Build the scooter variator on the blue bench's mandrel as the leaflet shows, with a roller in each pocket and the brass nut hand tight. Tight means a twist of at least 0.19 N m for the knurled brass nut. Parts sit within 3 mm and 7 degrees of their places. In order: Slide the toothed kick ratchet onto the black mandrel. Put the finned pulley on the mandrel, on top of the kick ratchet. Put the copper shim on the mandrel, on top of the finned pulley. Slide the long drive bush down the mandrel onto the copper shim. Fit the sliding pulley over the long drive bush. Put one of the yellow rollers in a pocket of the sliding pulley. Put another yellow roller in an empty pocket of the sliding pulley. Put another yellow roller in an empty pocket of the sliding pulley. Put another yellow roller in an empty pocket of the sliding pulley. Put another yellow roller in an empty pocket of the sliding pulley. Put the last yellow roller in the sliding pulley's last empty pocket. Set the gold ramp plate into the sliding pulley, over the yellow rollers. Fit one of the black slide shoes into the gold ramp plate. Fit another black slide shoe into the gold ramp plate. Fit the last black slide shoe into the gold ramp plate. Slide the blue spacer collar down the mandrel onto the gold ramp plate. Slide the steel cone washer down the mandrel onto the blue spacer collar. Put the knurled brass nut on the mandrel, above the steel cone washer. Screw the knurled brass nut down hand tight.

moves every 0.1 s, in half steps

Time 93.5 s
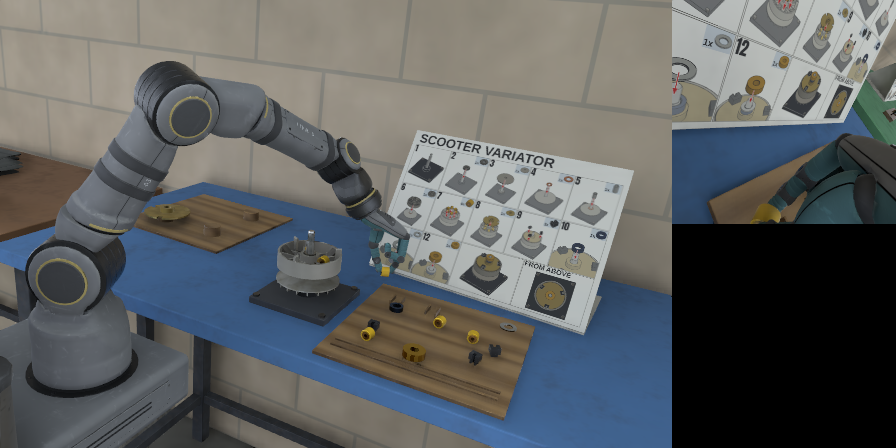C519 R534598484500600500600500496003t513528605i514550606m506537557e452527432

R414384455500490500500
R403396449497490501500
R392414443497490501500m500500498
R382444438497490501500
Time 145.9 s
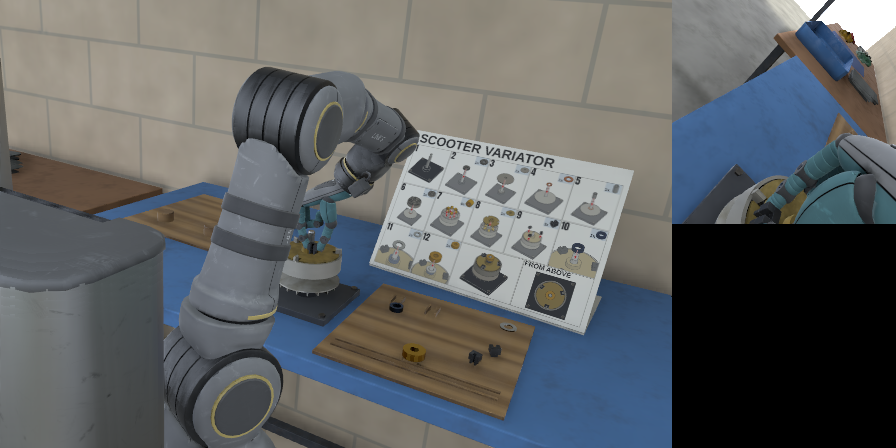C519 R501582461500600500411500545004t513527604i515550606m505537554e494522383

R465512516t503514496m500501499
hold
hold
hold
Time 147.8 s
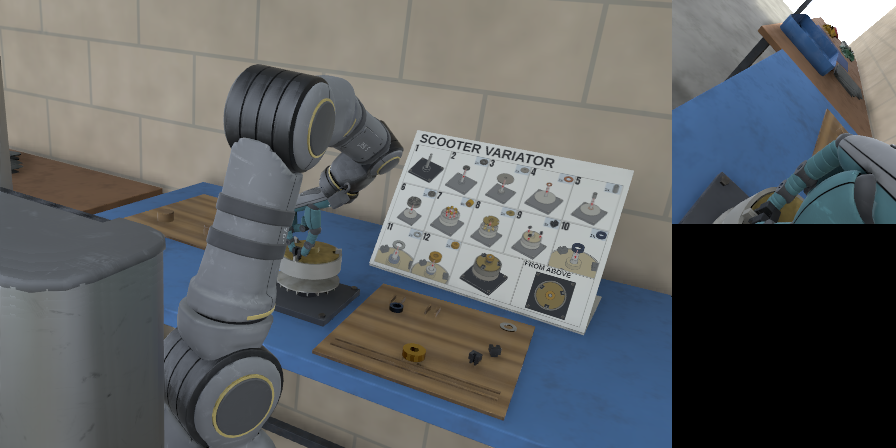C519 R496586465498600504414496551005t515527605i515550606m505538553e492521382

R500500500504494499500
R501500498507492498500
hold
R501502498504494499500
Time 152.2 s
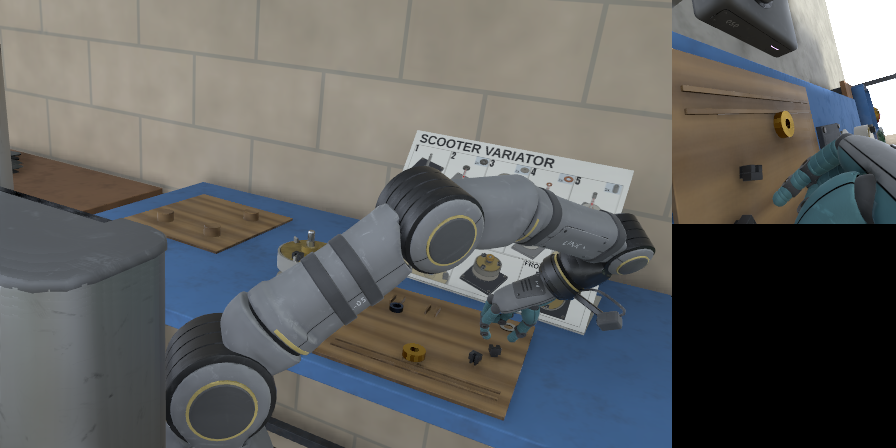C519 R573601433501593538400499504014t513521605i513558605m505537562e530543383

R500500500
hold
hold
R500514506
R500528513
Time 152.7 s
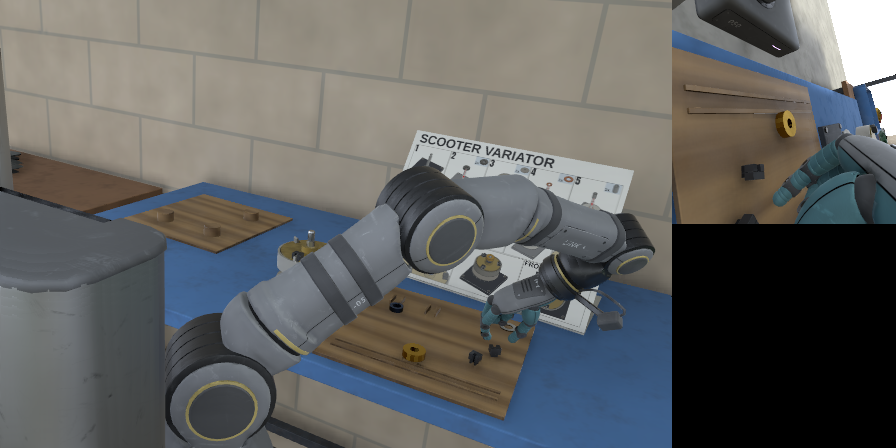C519 R573601433502593538400500504014t513521605i513558605m505537562e530543383

R501538517
R501538517
R500528513
hold
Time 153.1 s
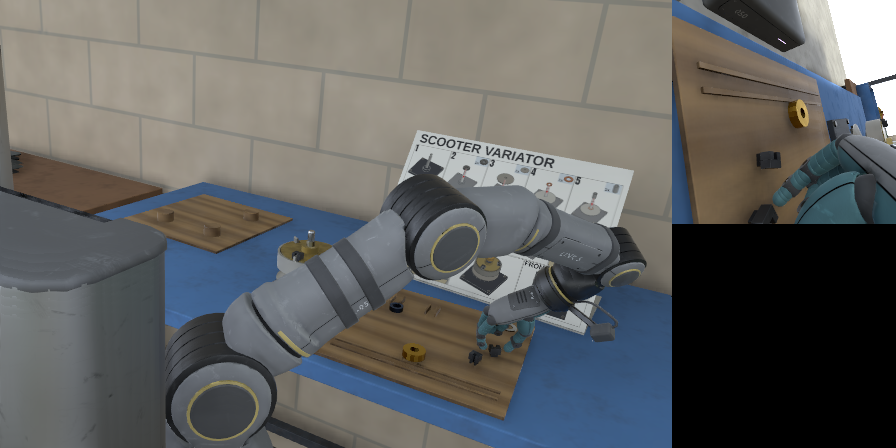C519 R573607435501593537400500504014t513521605i513558605m505537562e531546384

hold
hold
hold
Rt500503500i500497500
Rt500505500i500495500
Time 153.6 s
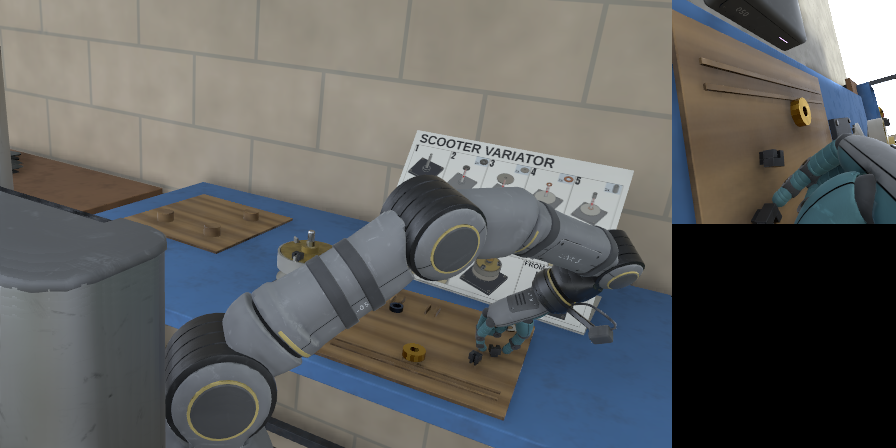C519 R573608435501593537400500504012t513522605i513557605m505537562e532546385

Rt500505500i500495500
Rt500505500i500495500
Rt500505500i500495500
Rt500503500
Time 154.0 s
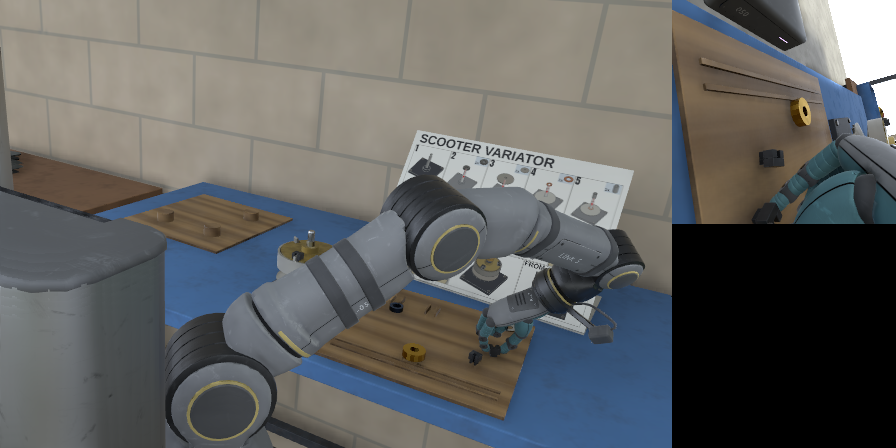C519 R573608435501593537400500504006t513527605i513552606m505537562e532546385

Rt500505498i501495498
Rt501510496i502490496m500500498
R499498502t501514495i502487495m500500497
R492484506500504500500
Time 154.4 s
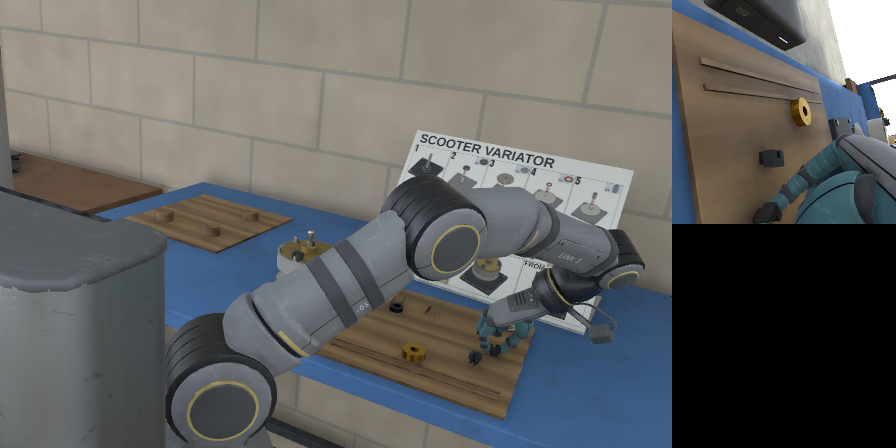C519 R573608435501593537400500504004t513528604i513551605m506537560e532546385

R484468511500512500500m500500497
R463460523500524500500
R442460534500536500500m500500497
R427466543500546500500
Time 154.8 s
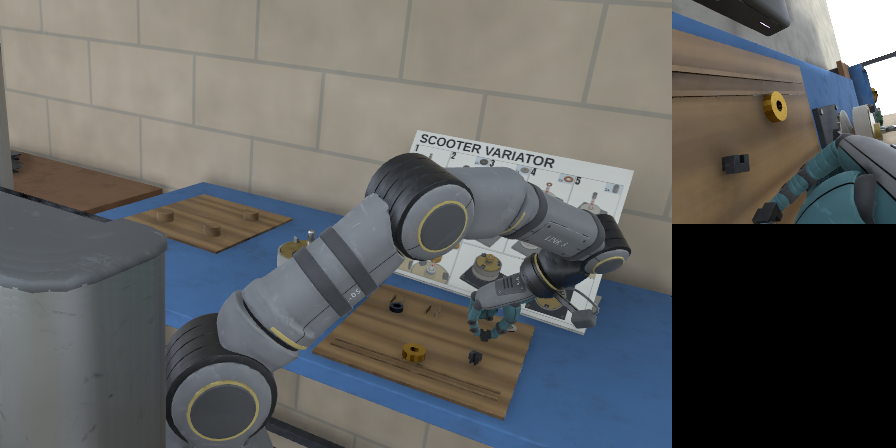C519 R569603438505593537401500513004t513528604i513551605m506537557e527540383

R421468548500552500500
R418470549500554500500t502513496m500500498
R418470549500554500500
R418470549500554500500
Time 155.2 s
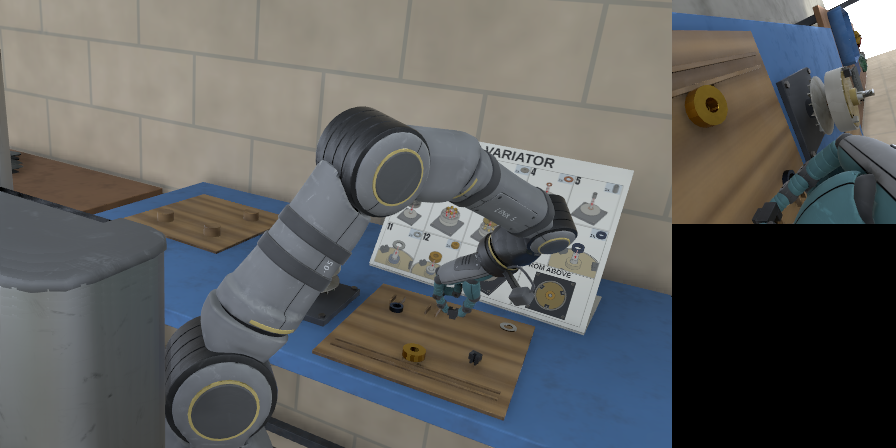C519 R556598446516593534409501543004t513528604i513551605m506537555e514529381

R418470549502552501500m500500498
R418470549502552501500
R418470551502552501500
R418470551500554500500
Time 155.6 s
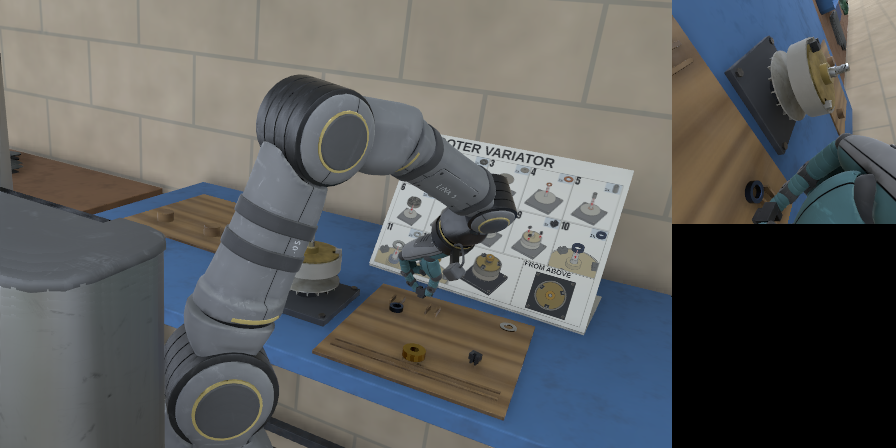C519 R544594454525593528424500566004t513528604i513551605m506537553e500523378

R418470551499554502500
R418470551499554502500
R420470549502554501500
R420470551502552501500
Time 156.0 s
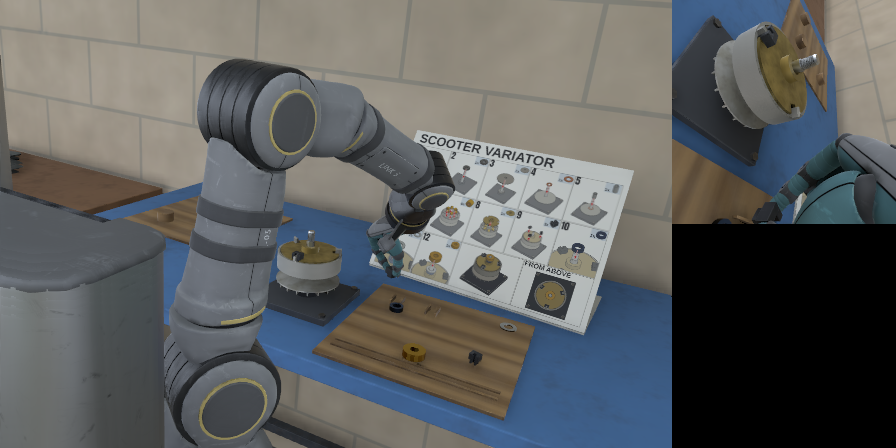C519 R532589461532593520446500584004t513528604i513551605m506537553e488520375

R420470551500552500500
R420470551500552500500
R422470552500554500500
R422470552502554501500
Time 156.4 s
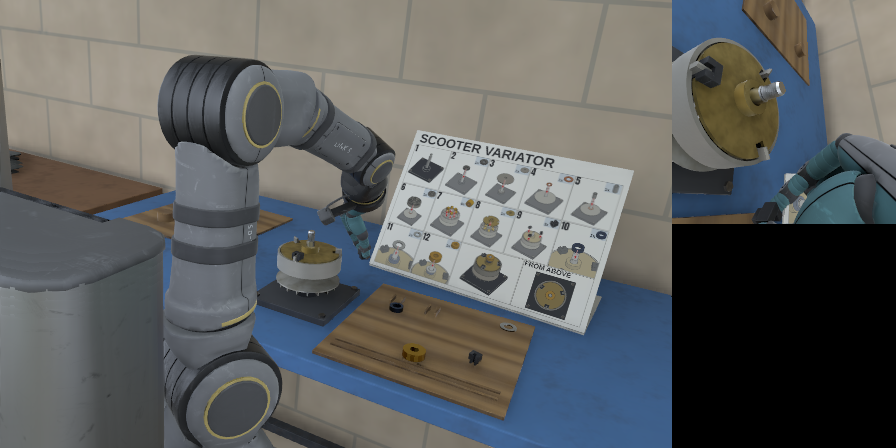C519 R521585468536593510471502596004t513528604i513551605m506537553e480519373

R424472551502552501500
R439486543504542501500
R458502530504530499500
R477510518
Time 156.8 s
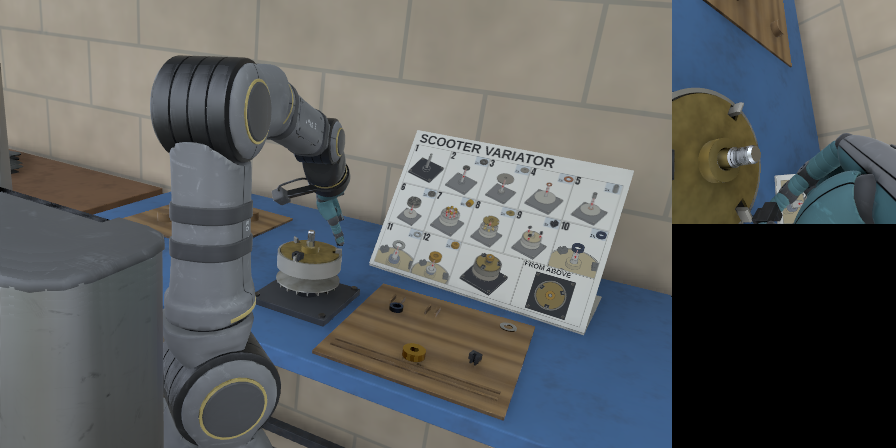C519 R512583474537593503492500600004t513528604i513551605m506537553e478519374

hold
hold
hold
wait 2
R502502501499500497500
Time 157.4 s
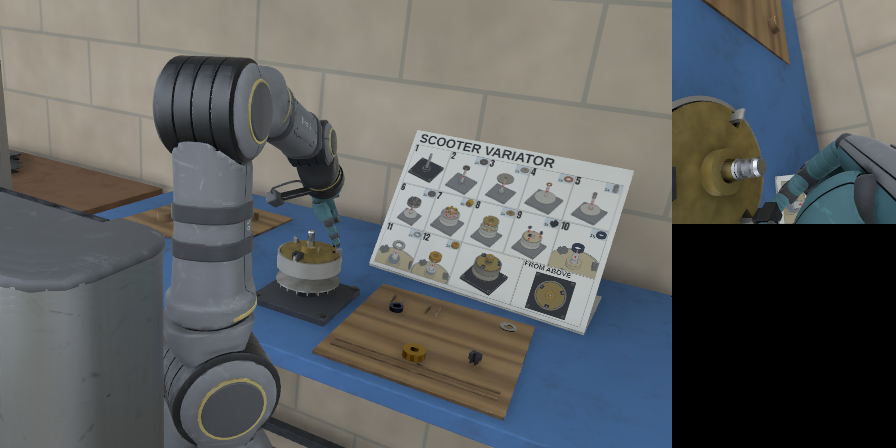C519 R510584475538593503493500600004t513528604i513551605m506537553e478519374

R502504501
R502510501499500496500
R500514500499500497500
hold
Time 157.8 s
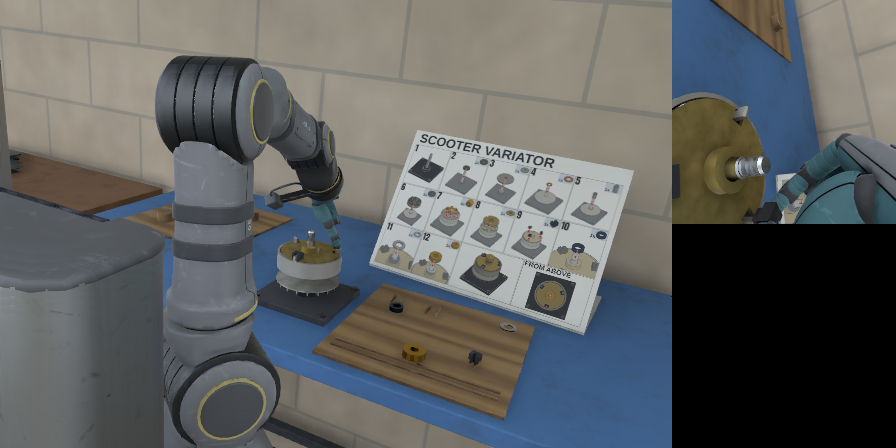C519 R511585475539592502494500600004t513528604i513551605m506537553e478519374

R500508500
hold
hold
hold
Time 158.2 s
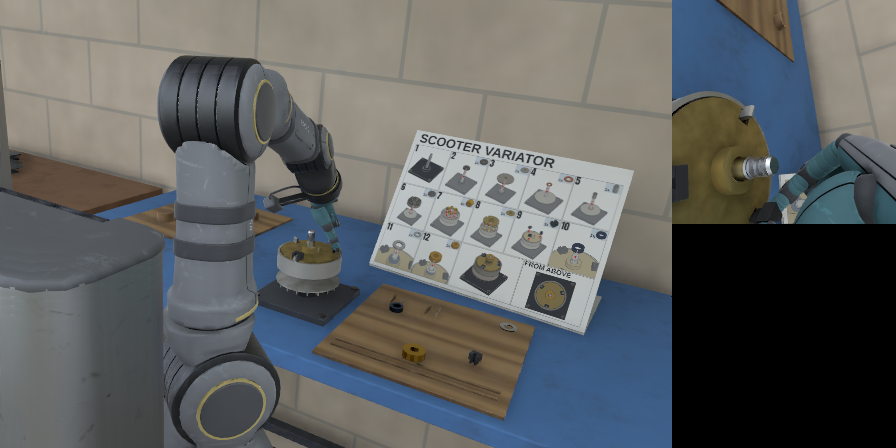C519 R510586474540592502493501600004t513528604i513551605m506537553e479519375

R504502501502500501500
R506502500501500503500
hold
hold
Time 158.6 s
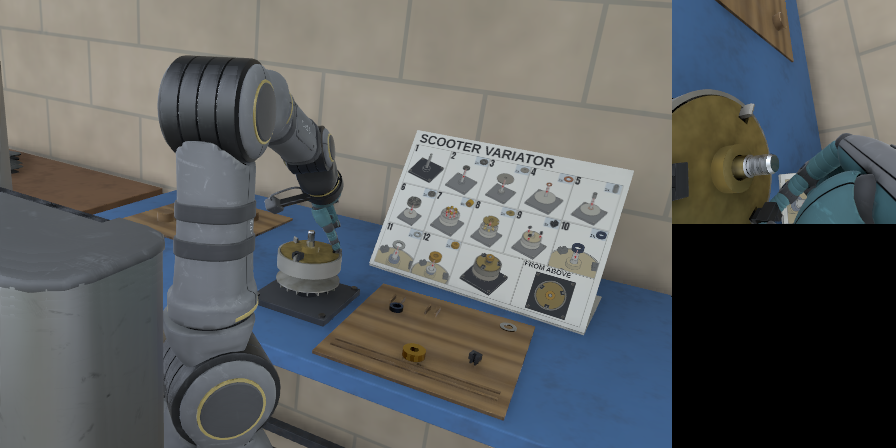C519 R511587475539592503493500600004t513528604i513551605m506537553e479519375

R502500501
hold
hold
R500500500501498496500
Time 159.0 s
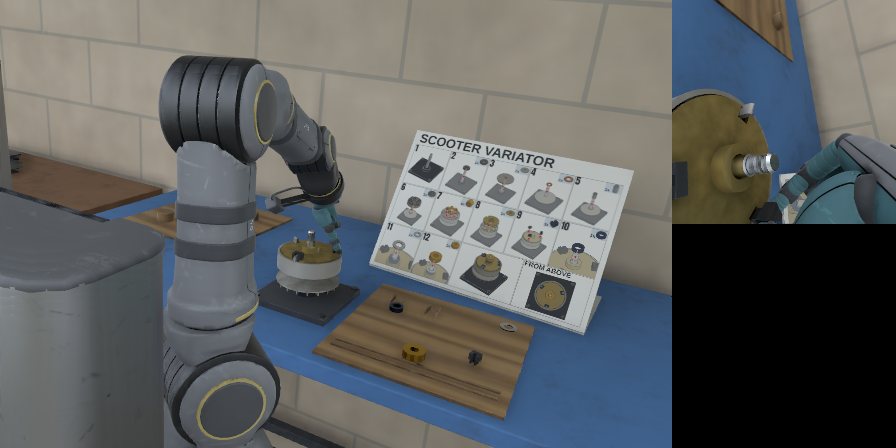C519 R511587475539592503494500600004t513528604i513551605m506537553e479519375

R500500500503498492500e485500499
R500500500501496490500e482500498
R500500500501498490500
R499502502501498492500
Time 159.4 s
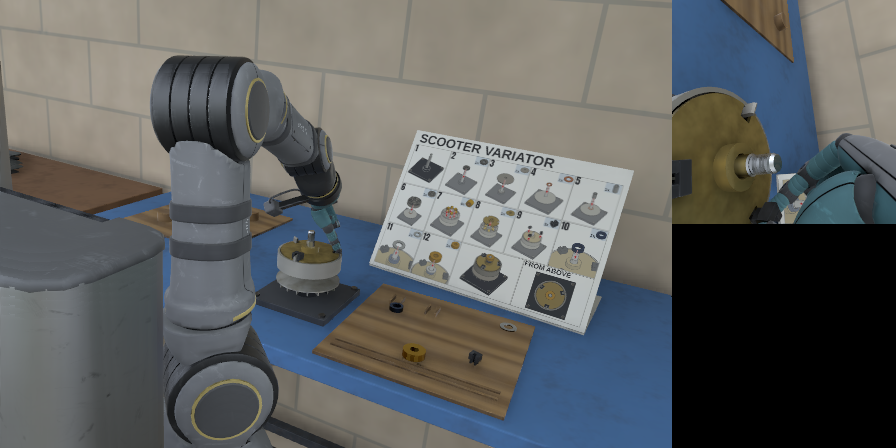C519 R511587475542591504492499600004t513528604i513551605m506537553e477520375

R500504500
R502508501
R502512501
hold
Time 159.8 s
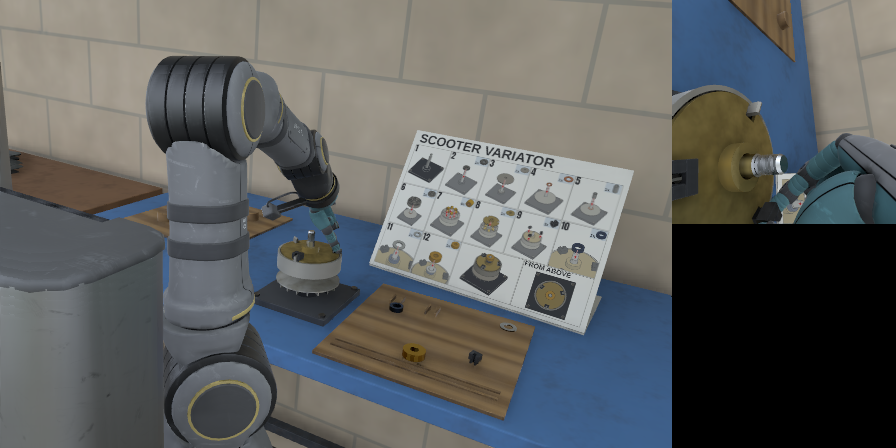C519 R511587475544590504492499600004t513528604i513551605m506537553e476520375

hold
hold
hold
Rt501510497i502491497
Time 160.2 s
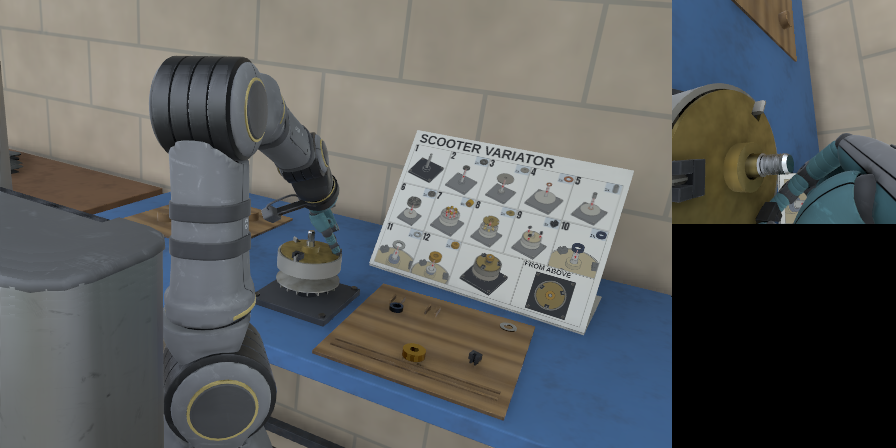C519 R511588475544590504492499600004t513528604i513551605m506537553e477520375

Rt500503499i500497499
Rt500499500i500501500
Rt500499500i500501500
Rt500498500i500502500
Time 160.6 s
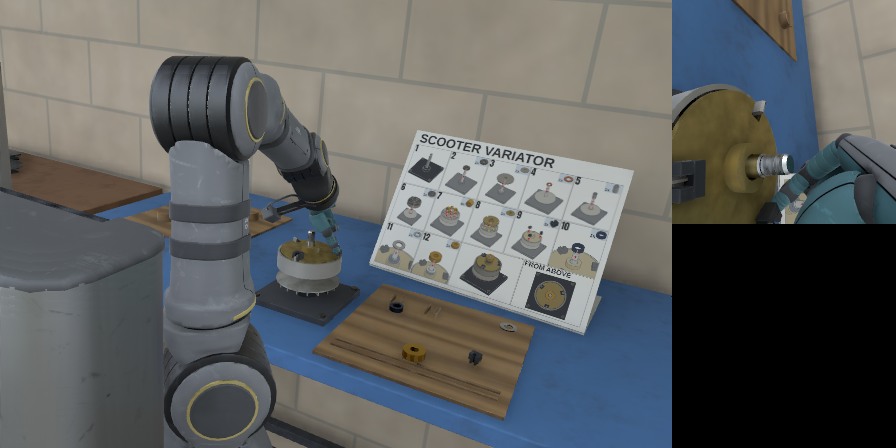C519 R511588475544590504492499600006t513526604i513553605m506537553e477520375

Rt500498500i500502500
Rt501496500i500504500
Rt501496500
Rt501496500i500502500
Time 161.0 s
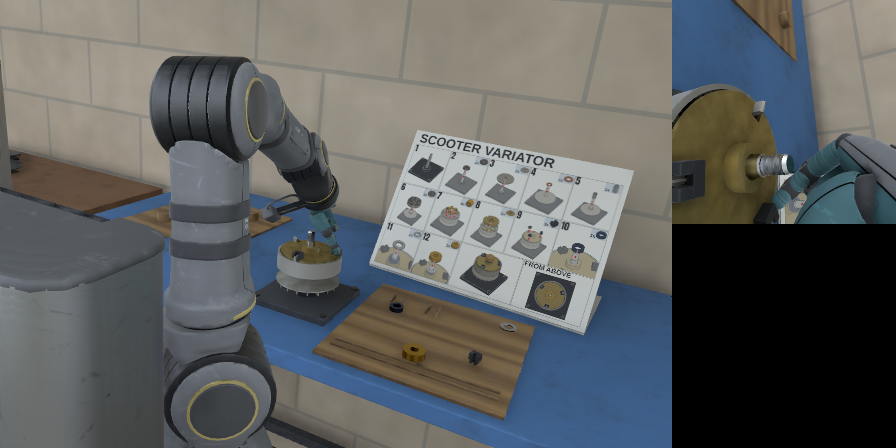C519 R511588475544590504492499600011t513523604i513556605m506537553e477520375

Rt500497500
R503496499
R508478496
R515460488499496502500
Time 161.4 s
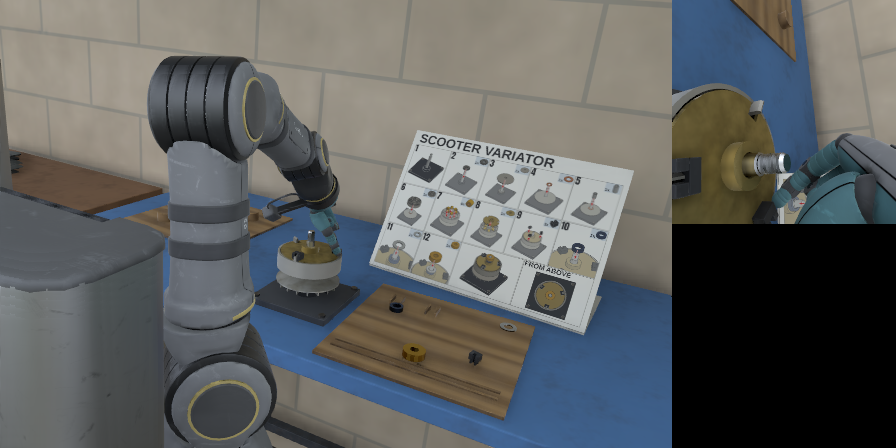C519 R511588475544590504492500600014t513520604i513556605m506537553e476520375

R540466467497486509500m500500501
R569488443496472518500t500501500m500499505
R595512424494462523500i500501500m500500505
R608528416496456526500m500500505
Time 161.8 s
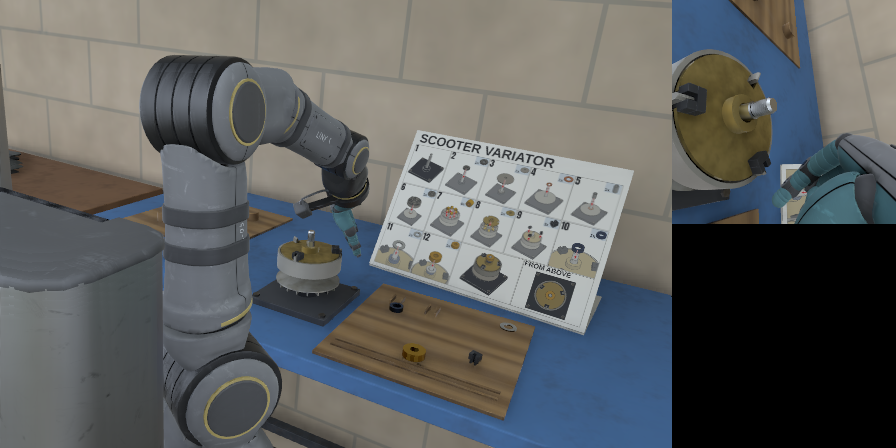C519 R520585466536593507479501598013t513521604i513557605m506537557e477519371

R613532413496454526500
R616536412494452525500
R616536412492452525500m500500502
R616538412490452524500
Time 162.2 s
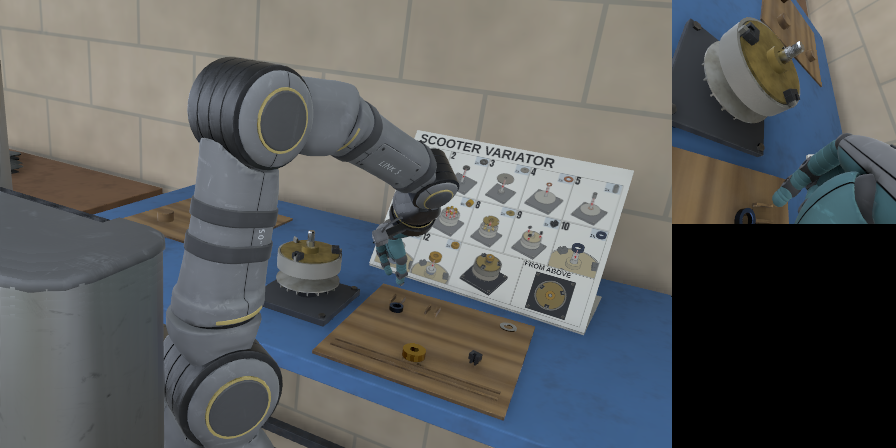C519 R534590455523597510459500591013t513521604i513558605m506537560e486519374

R614538409488454523500
R614540409486454523500m499500502
R614540409482454522500
R609540414483456520500
